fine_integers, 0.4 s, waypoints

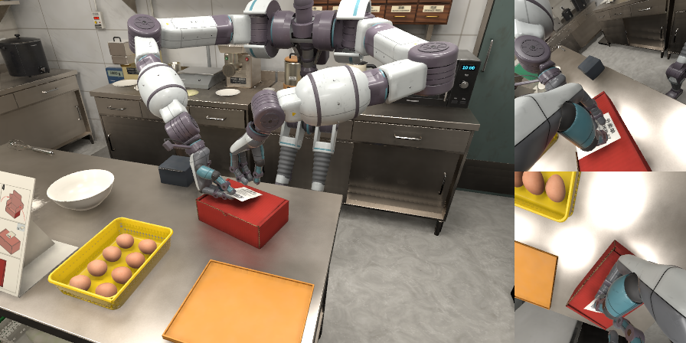R 717 -21 921, 15 96 -24, -4 -24 -97, 0, tips 21 49 152, 25 64 155, 9 55 79. L 651 24 950, 3 17 -99, 20 96 17, 12, tips 21 -42 153, 30 -74 155, 5 -74 154. Base. Camera 1443 409 1464, -79 -37 -49, -41 91 -2
71673,-2110,92129,-18105,1463,-1056,0,2083,4917,15243,2501,6446,15504,861,5541,7864,65057,2443,94964,3229,30965,2646,1239,2146,-4151,15339,2971,-7419,15455,545,-7441,15440,0,0,0

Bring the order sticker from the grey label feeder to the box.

71673,-2110,92129,-18124,1442,-1021,0,2421,5618,15037,2679,5482,15143,859,5492,7932,65057,2443,92964,3223,30950,2720,1227,2122,-4160,15251,2970,-7465,15473,544,-7456,15448,42,-17,0
